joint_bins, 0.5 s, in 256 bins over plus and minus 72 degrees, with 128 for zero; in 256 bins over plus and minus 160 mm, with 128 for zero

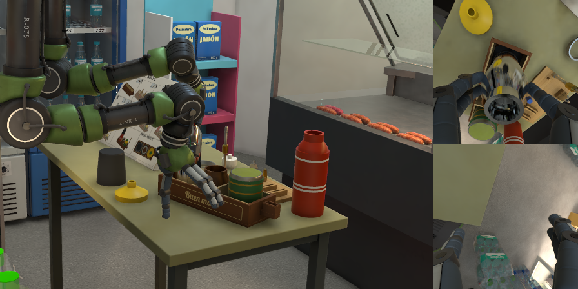R joints -17 -11 110 13 -107 59, 396 -149 116, 32 -27 -91, 71 -57 41, 126, tips 0 -75 146, 12 74 147, -12 74 147. L joints -9 -10 118 -36 -90 -120, 426 230 181, -1 0 -100, 54 84 -1, 62, tips 0 40 145, 12 -40 147, -12 -40 147. Torso joints 768. Base. Camera 250 -1534 666, 14 95 -28, 99 -13 5

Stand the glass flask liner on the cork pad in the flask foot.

128 128 128 128 128 128 255 128 128 128 128 128 128 128 128 128 128 128 128 128 128 128 166 128 151 130 128 108 130 128 108 130 128 128 128 128
